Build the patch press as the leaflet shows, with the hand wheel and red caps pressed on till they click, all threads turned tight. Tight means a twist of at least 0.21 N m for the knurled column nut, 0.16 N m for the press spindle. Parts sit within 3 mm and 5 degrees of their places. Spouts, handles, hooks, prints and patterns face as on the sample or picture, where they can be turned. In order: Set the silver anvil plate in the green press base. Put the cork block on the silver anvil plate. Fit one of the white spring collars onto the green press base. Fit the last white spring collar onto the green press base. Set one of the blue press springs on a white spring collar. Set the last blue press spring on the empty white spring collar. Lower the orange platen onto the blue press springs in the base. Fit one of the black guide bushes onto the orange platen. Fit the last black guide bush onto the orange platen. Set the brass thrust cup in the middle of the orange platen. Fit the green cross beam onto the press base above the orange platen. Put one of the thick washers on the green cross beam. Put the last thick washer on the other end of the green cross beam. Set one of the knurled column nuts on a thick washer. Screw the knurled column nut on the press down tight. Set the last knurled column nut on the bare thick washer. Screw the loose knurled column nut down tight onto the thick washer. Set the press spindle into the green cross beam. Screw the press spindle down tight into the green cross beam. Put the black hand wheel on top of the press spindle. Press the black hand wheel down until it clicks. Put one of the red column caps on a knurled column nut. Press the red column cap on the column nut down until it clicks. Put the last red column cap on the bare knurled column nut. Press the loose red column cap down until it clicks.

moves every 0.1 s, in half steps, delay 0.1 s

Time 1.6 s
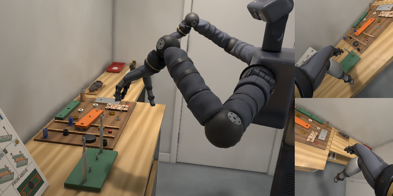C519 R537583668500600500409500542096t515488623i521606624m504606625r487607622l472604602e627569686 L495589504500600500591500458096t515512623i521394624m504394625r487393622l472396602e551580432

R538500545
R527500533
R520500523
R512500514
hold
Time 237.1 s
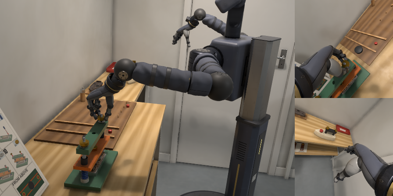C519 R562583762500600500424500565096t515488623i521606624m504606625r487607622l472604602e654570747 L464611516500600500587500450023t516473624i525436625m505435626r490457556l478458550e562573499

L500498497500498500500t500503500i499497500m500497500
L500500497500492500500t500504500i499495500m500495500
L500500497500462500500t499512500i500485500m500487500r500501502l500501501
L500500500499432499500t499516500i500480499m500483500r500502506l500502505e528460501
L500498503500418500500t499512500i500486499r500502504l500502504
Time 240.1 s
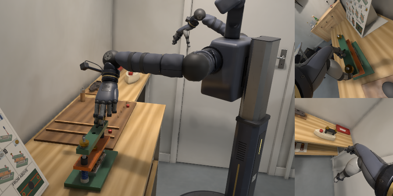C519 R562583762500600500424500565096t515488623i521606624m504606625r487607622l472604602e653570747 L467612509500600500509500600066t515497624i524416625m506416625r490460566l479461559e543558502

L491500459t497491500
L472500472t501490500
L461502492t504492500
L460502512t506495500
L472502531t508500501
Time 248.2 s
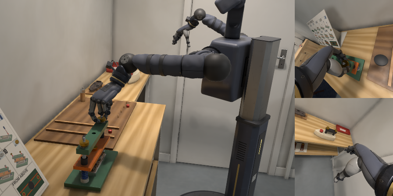C519 R562583762500600500424500565096t515488623i521606624m504606625r487607622l472604602e653570747 L464613517501600500588499547021t520472624i524436625m506436625r490460558l479460553e563557500

L501500499501584501500t491491498r499499499
L501498499501582501500
L501498496500582500500m500504499r499499499e498558493
L500500500501586501500
L500500503501584501500
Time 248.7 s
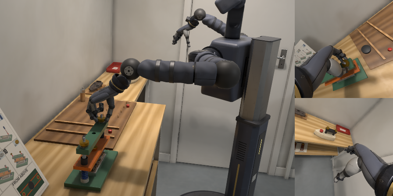C519 R562583762500600500424500565096t515488623i521606624m504606625r487607622l472604602e653570747 L464613516501600500598499481022t515472624i524434625m506437625r490459557l478459551e566564499

L502498507500556500500t501493498i499509498r500499499
L503498505
Lt502492498r500499499
Lt502491498i499507498
L501498501500500500500
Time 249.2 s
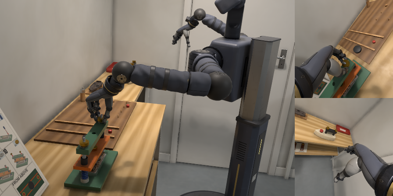C519 R562583762500600500424500565096t515488623i521606624m504606625r487607622l472604602e653570747 L464613516500600500583501444020t512472624i524435625m506438624r490457556l478459551e561572499

hold
R501500501
hold
L501498501500500500500
Lt503491498
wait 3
Lt501496499i499503499m500501500
Lt500501500i500499500m500499500
Lt500502500i500498500m500498500
Lt500503500i500497500m500497500
Lt500504500i500496500m500496500
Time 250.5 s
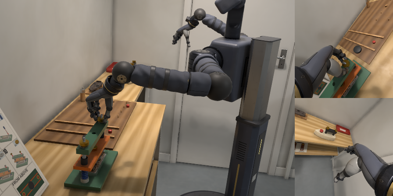C519 R562583762500600500424500565096t515488623i521606624m504606625r487607622l472604602e653570747 L464613516499600501583501444025t513474624i524433625m506436625r490457556l478459551e561572499

Lt501508500i500492500m500490500r500501502l500501502
Lt501506500r500501504l500501503
Lt502504500r500503505l501503504
Lr500501506l501501505
Lm500499500r500500504
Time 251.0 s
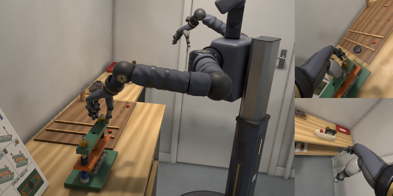C519 R562583762500600500424500565096t515488623i521606624m504606625r487607622l472604602e653570747 L464613516499600501583501444041t514481624i524425625m506426625r490460561l479461555e561572499

L500500500499478499500r500500504l500500503
L501502501500440497500r500500502
L503500503500420500500r500500502l500500502
L503498503500418500500e523436507
L500498503500420500500r500500501e503458505
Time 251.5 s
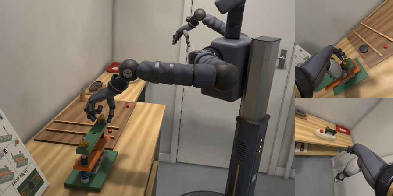C519 R562583762500600500424500565096t515488623i521606624m504606625r487607622l472604602e653570747 L464613516501600500600499491041t515482624i524425625m506425625r490459565l478461559e566561500

L499500501500418500500e492488500
L499500499501424501500
L497498497500454503500
L499498499499484501500
hold
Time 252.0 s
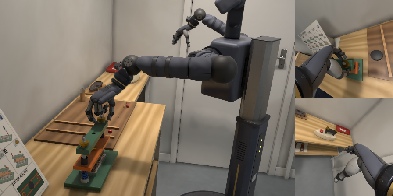C519 R562583762500600500424500565096t515488623i521606624m504606625r487607622l472604602e653570747 L464613516500600500592500540041t515482624i524425625m506425625r490460566l478461559e563558500

hold
Lt500495500i500505500m501504500
hold
Li500505500
Lt500496500i500505500m500504500
Li500505500m500504500
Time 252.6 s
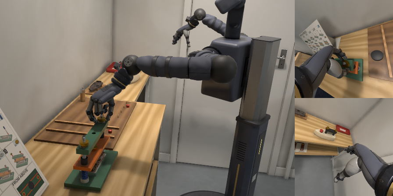C519 R562583762500600500424500565096t515488623i521606624m504606625r487607622l472604602e653570747 L464613516500600500592500540032t515477624i524430625m507429625r490460566l478461559e563558500

Lt500497500i500505500
Lt500496500i499505500m500504500
Lt500501500i500505500m500504501
Li500501500m500504501
Lm500505500
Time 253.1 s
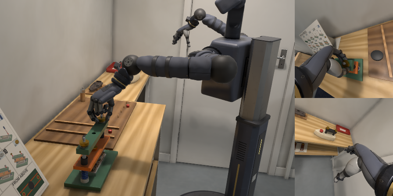C519 R562583762500600500424500565096t515488623i521606624m504606625r487607622l472604602e653570747 L464613516500600500592500540025t515476624i524436626m507436626r490460566l478461559e563558500

Lt501492499i499505499m499503499
Lt502480495i498511497m499507496r500500497l501500498
L501500501501508499500t502480495i498511497m499508496
L501502501501536499500t502479494i498512496m500509496r500500497l501500497
L501500501500564500500t502478493i498513495m500510495r500500497l501500497e524522497
L501500501500566500500t501477493i498514495m500510496
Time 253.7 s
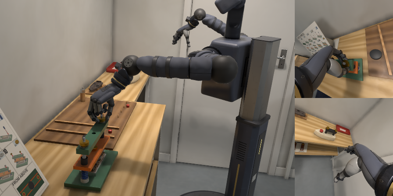C519 R562583762500600500424500565096t515488623i521606624m504606625r487607622l472604602e653570747 L464613516501600500597499524021t517473624i524436626m506438625r490460563l479461557e566560500

L501500501501552501500t499475491i497518493m500510495r500500497l500500498
L500500503501544501500t498472490i497520493m500510496r500500497l500500498
L502500504500542500500t497471489i497521493l500500498
L502500504500542500500i498522492r500499497l500499498
L502500504500542500500t494471489l500499498
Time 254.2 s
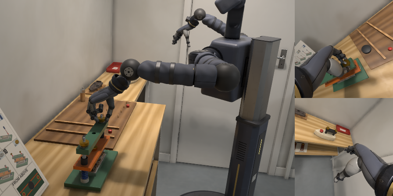C519 R562583762500600500424500565096t515488623i521606624m504606625r487607622l472604602e653570747 L464613515500600500598500480019t521471624i523434626m506441624r490460559l479461553e566566499

L499500504500542500500t492472488
L500498503500544500500
L499498501500544500500t489472489m500506497r500499499l500499499
L497498503500542500500
L499498501500528500500t487472489m500505498
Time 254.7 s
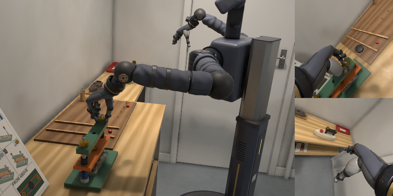C519 R562583762500600500424500565096t515488623i521606624m504606625r487607622l472604602e653570747 L463613515500600500584500445017t524471624i526435626m505443623r490458557l478459551e560572499

Lt486472488m501504498r499499499l500499500
L500498503
Lt484472488
L500498503500504500500t489475490i496519493m500503498
Lt493490497i498508498m500501499
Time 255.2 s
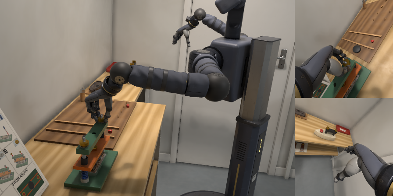C519 R562583762500600500424500565096t515488623i521606624m504606625r487607622l472604602e653570747 L463613515500600501579501439017t524471624i526435626m505443623r490457556l478458551e559573499

Lt500501500i500499500m500499500
Lt500502500i500498500m500498500
Lt499503500i500497500m500496500
Lt498504500i500497500m500495501
Lt495510500i499491499m501484501r500501504l500501501
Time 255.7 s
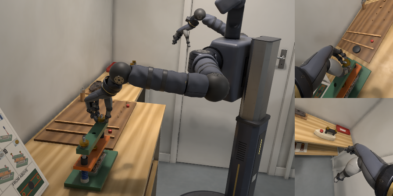C519 R562583762500600500424500565096t515488623i521606624m504606625r487607622l472604602e653570747 L463613515500600501579501438024t524475624i526431626m505440623r490457556l478458551e559573499

Lt493509500m501482501l501503503
Lt493505500i498495499m502486501r500502507l501502506
Li499499500m501496501l500500504
Lt497499501r500500504l500500502
Lr500500502l500500502
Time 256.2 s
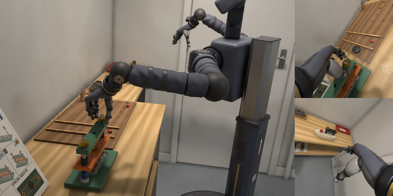C519 R562583762500600500424500565096t515488623i521606624m504606625r487607622l472604602e653570747 L463613516500600501578501438043t516482624i524424626m506424625r490459564l478460556e559573499

Lr500500502
Li500501500
Lr500500502l501500501
Li499500500l501500501
L500490500
L500478500i500499500l500501501
L500460503
L499444507
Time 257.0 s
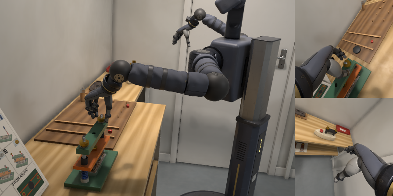C519 R562583762500600500424500565096t515488623i521606624m504606625r487607622l472604602e653570747 L463610516500600501578501438042t516482625i523424626m506425625r490460566l478461559e558571499

L490444532
L481456563499502499500
L475472588
L470486602500502500500
L469494606501502501500e447496509
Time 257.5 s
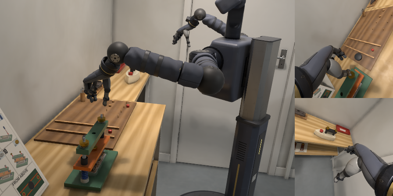C519 R562583762500600500424500565096t515488623i521606624m504606625r487607622l472604602e653570747 L459598530500600500578499437042t515482625i524424626m506425625r490460566l478461559e550566500

L469500606500504500500
L469504606
L469508606501502501500
L472510606501502501500
L472512606
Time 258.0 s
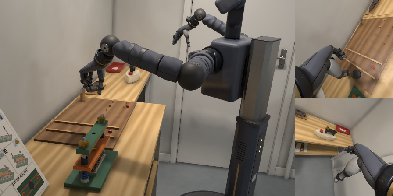C519 R562583762500600500424500565096t515488623i521606624m504606625r487607622l472604602e653570747 L451599559500600500576500435042t515482625i524424626m506425625r490460566l478461559e533565504

L470514605500502500500
L469516606500504500500
L469516606
L470518605501502501500
L470520602501502501500
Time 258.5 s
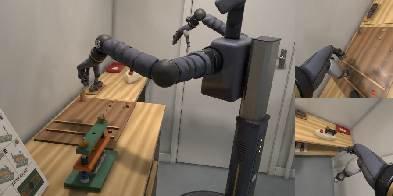C519 R562583762500600500424500565096t515488623i521606624m504606625r487607622l472604602e653570747 L443603588501600500575499434042t515482625i524424626m506425625r490460566l478461559e512568515

L470520602
L470522605499502501500
L470524605499504501500
L470524605e439520580
L470526602501502501500e448514579
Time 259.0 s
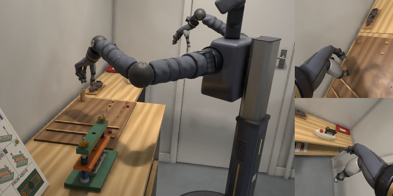C519 R562583762500600500424500565096t515488623i521606624m504606625r487607622l472604602e653570747 L434609616501600500573499432042t515482625i524424626m506425625r490460566l478461559e493576535

L471526601e452520586
L471530601501502501500e458522589
L473536599e464518591
L472536594500502503500
L477536579499502501500
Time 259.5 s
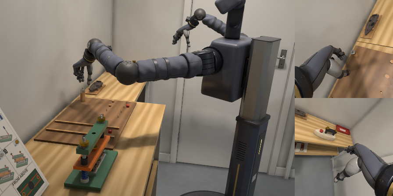C519 R562583762500600500424500565096t515488623i521606624m504606625r487607622l472604602e653570747 L427617643501600500572500430042t515482625i524424626m506425625r490460566l478461559e483580559

L483534560
L488528537501502501500
L494522519
L499512504
hold
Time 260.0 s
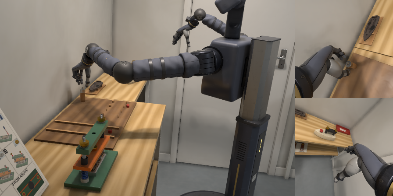C519 R562583762500600500424500565096t515488623i521606624m504606625r487607622l472604602e653570747 L423625655500600500571500429042t515482625i524424626m506425625r490460566l478461559e481584569

hold
hold
L496510502
L492520503
L495530503
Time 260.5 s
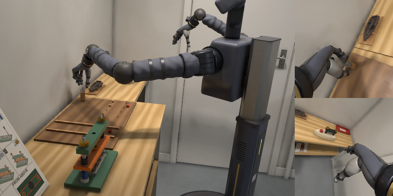C519 R562583762500600500424500565096t515488623i521606624m504606625r487607622l472604602e653570747 L423627655500600500571500429042t515482625i524424626m506425625r490460566l478461559e481585569

L496532502
L500526500
L500516500
L500508500
hold
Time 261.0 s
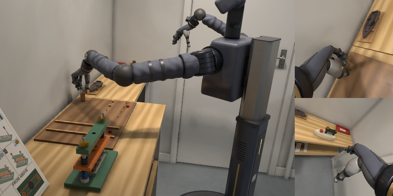C519 R562583762500600500424500565096t515488623i521606624m504606625r487607622l472604602e653570747 L422633656500600500571500429042t515482625i524424626m506425625r490460566l478461559e481587570

hold
hold
Lt500494500i500506500m500505500
hold
Lt500494500i500506500m500505500
Lt499495500i500506500m500505500
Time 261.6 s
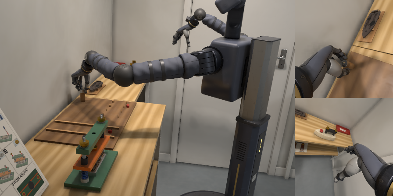C519 R562583762500600500424500565096t515488623i521606624m504606625r487607622l472604602e653570747 L422633656500600500571500429032t516476625i524430626m506429625r490460566l478461559e481587570

Lt499495500i500506500m500505500
Lt500495500i500506500m500505500
Lt500494500i500506500m500505500
Lt500499499i500501499m500505500
Lt501493498i499504499m500502499r500500499
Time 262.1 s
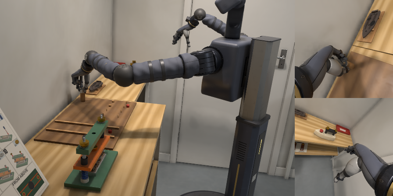C519 R562583762500600500424500565096t515488623i521606624m504606625r487607622l472604602e653570747 L422633656500600500571500429022t515473625i524436626m506435626r490460566l478461559e481587570

Lt502485495i499507497m500505497r500500497l501499498
Lt502478493i498510497m500507496
Lt501483496i499508498m500506498r500500497l501499497
L500492500t501484496r500500497
L500482500i498509498l501500498
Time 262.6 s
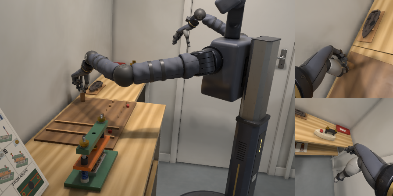C519 R562583762500600500424500565096t515488623i521606624m504606625r487607622l472604602e653570747 L422633655500600500571500429020t515471624i524436626m507435625r490460563l479460556e481587570

L501466501t502484495i498509497m499508497r500500497l500500498
L501452501t502483495l500500498
L501442499t502482495i498510497r500499497l500500498
L501438496500498500500t503480493i498511496m500509496r500499497l500499498e496470499
L505434480500494500500t503479493m500510496l500499498
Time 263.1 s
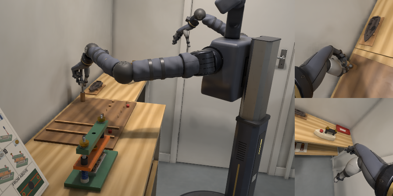C519 R562583762500600500424500565096t515488623i521606624m504606625r487607622l472604602e653570747 L422621655500600500571500430020t515471624i524436626m506435625r490459559l479460553e481582570

L512430454499488499500i499512496r500499498l500499498
L517432427500484500500r500499498
L522442410500480500500l500499499
L524456401500476500500
L524464398499474499500
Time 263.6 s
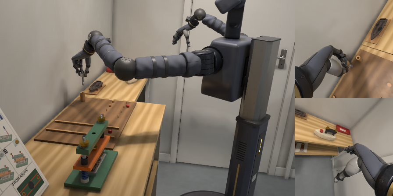C519 R562583762500600500424500565096t515488623i521606624m504606625r487607622l472604602e653570747 L427605636499600500582501442020t515471624i525436625m506435625r490458556l478458551e484576553

L524470398499474499500
L526474397500474500500
L526476394500474500500
L526478394499474499500
L526482394499476499500
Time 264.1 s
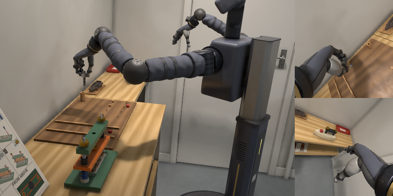C519 R562583762500600500424500565096t515488623i521606624m504606625r487607622l472604602e653570747 L433598608499600500593501464020t515471624i525436625m506435625r490458556l478458551e495573532

L524484395500476497500
L527484395501474499500
L527486395500474500500
L526488394499474499500e565490446
L526490394499474499500e565498451
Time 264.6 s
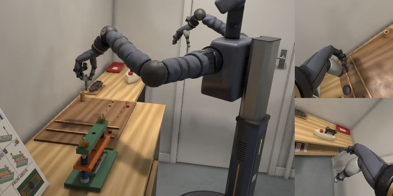C519 R562583762500600500424500565096t515488623i521606624m504606625r487607622l472604602e653570747 L440594580500600500599500487020t515471624i525436625m506435625r490458556l478458551e513569515

L526490394500474500500
L526492394500474500500
L526494394500474500500
L526494394499474499500
L526496394499474499500
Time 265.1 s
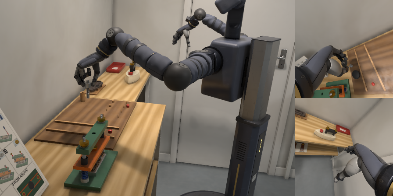C519 R562583762500600500424500565096t515488623i521606624m504606625r487607622l472604602e653570747 L447593551500600500599500511020t515471624i525436625m506435625r490458556l478458551e532567504

L526496394500474500500e565502478
L527498392500474500500e561506483
L527500392500474500500
L526502394500474500500
L526504394499472499500
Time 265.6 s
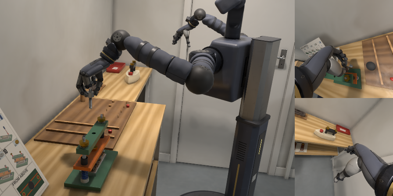C519 R562583762500600500424500565096t515488623i521606624m504606625r487607622l472604602e653570747 L454593522500600501594500535020t515471624i525436625m506435625r490458556l478458551e549568500

L526508397497474500500
L524512398499476501500e538504497
L522514410500478500500e532510497
L517516427500482500500
L512518451500486500500
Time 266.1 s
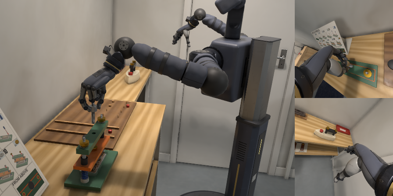C519 R562583762500600500424500565096t515488623i521606624m504606625r487607622l472604602e653570747 L460596497500600501584500554020t515471624i525436625m506435625r490458556l478458551e558569499

L506518473
L502510489497496500500
L503504497
hold
hold
